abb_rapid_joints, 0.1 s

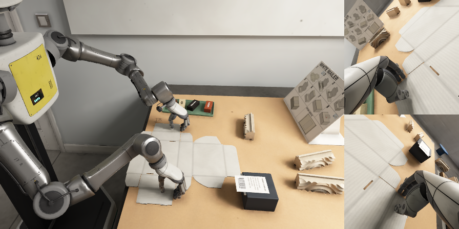R joints 31 25 -36 97 17 -89 41, 655 -196 21, -17 -11 -98, 98 -1 -17, 32, tips 15 26 134, 25 75 135, 6 75 135, -11 75 131. L joints 45 45 -63 101 33 -76 64, 655 212 21, -17 11 -98, -99 0 17, 33, tips 15 -26 134, 25 -75 135, 6 -75 135, -11 -75 131. Torso joints 727. Base. Camera 737 -812 805, -9 82 -56, 100 9 -2
T_ROB_R: MoveAbsJ [31.4,25.3,-36.0,96.9,16.8,-89.0,41.4], vmax, fine, tool0;
T_ROB_R: g_MoveTo 32.3;
T_ROB_R: Set_thumb [14.6,26.5,134.3];
T_ROB_R: Set_index [25.1,75.0,135.1];
T_ROB_R: Set_middle [6.3,75.0,135.5];
T_ROB_R: Set_ring [-11.2,75.4,131.3];
T_ROB_L: MoveAbsJ [45.3,45.0,-63.4,101.3,33.1,-75.5,63.9], vmax, fine, tool0;
T_ROB_L: g_MoveTo 33.0;
T_ROB_L: Set_thumb [14.5,-26.0,134.3];
T_ROB_L: Set_index [25.0,-75.2,135.4];
T_ROB_L: Set_middle [6.3,-75.3,135.0];
T_ROB_L: Set_ring [-11.2,-75.5,131.3];
Set_torso [727.0];
Set_base [0.0,0.0,0.0];

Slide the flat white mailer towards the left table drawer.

T_ROB_R: MoveAbsJ [29.5,25.4,-36.4,100.5,15.8,-90.6,42.0], vmax, fine, tool0;
T_ROB_R: g_MoveTo 32.4;
T_ROB_R: Set_thumb [14.3,26.5,134.3];
T_ROB_R: Set_index [24.4,75.1,135.8];
T_ROB_R: Set_middle [6.3,74.4,135.2];
T_ROB_R: Set_ring [-11.2,75.9,131.3];
T_ROB_L: MoveAbsJ [43.7,45.8,-63.4,105.0,31.8,-77.3,65.6], vmax, fine, tool0;
T_ROB_L: g_MoveTo 32.8;
T_ROB_L: Set_thumb [14.9,-25.9,134.0];
T_ROB_L: Set_index [24.6,-75.3,135.2];
T_ROB_L: Set_middle [6.8,-75.2,135.1];
T_ROB_L: Set_ring [-11.2,-75.7,131.3];
